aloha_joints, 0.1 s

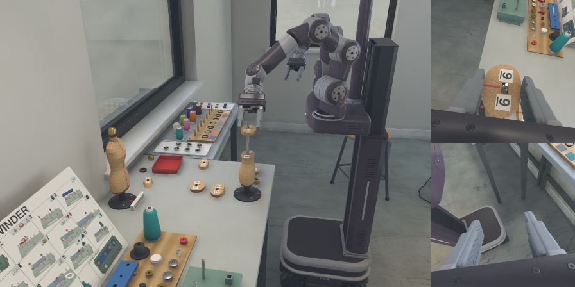R joints 70 -3 65 70 -154 -91 -153, 233 -375 224, 21 73 -65, 96 -28 -2, 60. L joints 30 -16 61 83 112 -46 108, 344 524 278, 0 77 -64, 100 0 0, 52. Torso joints 698. Base. Camera 172 1729 756, 22 -89 -41, -97 -22 -3
[0.525, -0.279, 1.070, 1.446, 1.947, -0.800, 1.894, 0.55, 1.222, -0.060, 1.138, 1.224, -2.682, -1.596, -2.672, 0.64, 0.698, 0.000, 0.000, 0.000]

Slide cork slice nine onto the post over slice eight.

[0.527, -0.248, 1.157, 1.420, 1.859, -0.768, 2.016, 0.45, 1.221, -0.061, 1.138, 1.225, -2.682, -1.596, -2.671, 0.64, 0.698, 0.000, 0.000, 0.000]
